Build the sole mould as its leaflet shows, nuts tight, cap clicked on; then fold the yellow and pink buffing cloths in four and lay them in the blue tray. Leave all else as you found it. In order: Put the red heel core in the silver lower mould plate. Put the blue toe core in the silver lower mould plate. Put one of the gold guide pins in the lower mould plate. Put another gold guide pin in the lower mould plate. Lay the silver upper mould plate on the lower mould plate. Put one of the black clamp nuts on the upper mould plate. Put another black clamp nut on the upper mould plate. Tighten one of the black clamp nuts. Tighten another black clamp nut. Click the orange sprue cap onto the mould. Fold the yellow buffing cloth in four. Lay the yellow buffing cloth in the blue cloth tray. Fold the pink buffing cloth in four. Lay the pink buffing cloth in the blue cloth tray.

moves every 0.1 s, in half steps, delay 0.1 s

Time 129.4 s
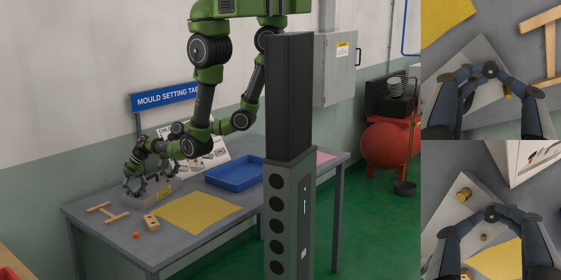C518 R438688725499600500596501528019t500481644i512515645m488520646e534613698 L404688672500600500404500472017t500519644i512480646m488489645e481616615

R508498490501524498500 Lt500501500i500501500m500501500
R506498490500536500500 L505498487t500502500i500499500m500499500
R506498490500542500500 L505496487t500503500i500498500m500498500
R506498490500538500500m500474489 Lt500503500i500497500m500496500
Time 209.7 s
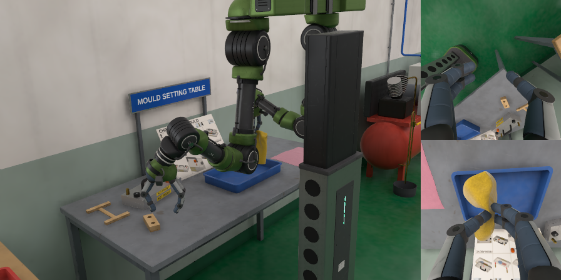C518 R550643738498600505432502427000t500493645i512508648m488509647e602618671 L457631517500600500400500508054t500536645i512465646m488464646e520618576

R504498495
hold
hold
hold
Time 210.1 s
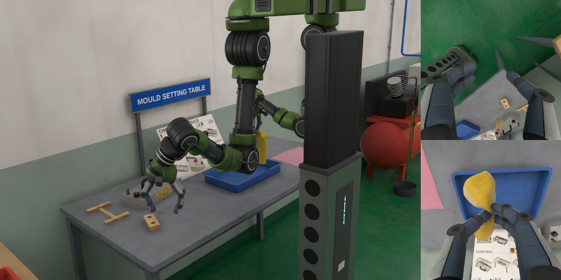C518 R550642737498600505432503427000t500493645i512508648m488509647e602618671 L457631516500600500400500508054t500536645i512465646m488464646e520618575

hold
hold
hold
R491506512498502499500
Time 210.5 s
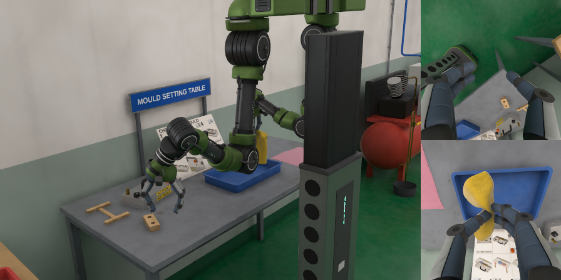C518 R550643738498600505432502427000t500493645i512508648m488509647e602618671 L457631517500600500400500508054t500536645i512465646m488464646e520618575

R479514526496504499500
R463524544494506498500
R454530555494506500500
R456526551494506500500
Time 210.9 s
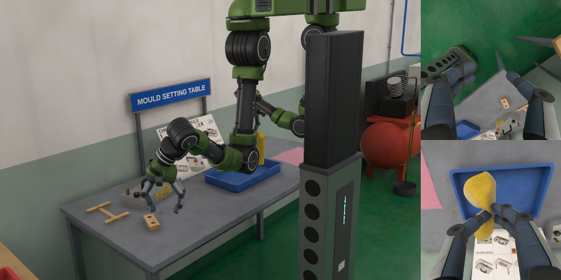C518 R546645742499600503430502428000t500493645i512508648m488509647e596617676 L457631516500600500400500508054t500536645i512465646m488464646e520618575

R467520541
R482512523498502499500
R494506510
hold
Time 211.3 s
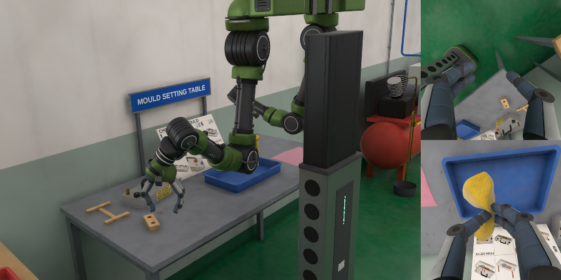C518 R541649748500600500429500430000t500493645i512508648m488509647e591616681 L457631517500600500400500508054t500536645i512465646m488464646e520618575

hold
R502498501
hold
hold
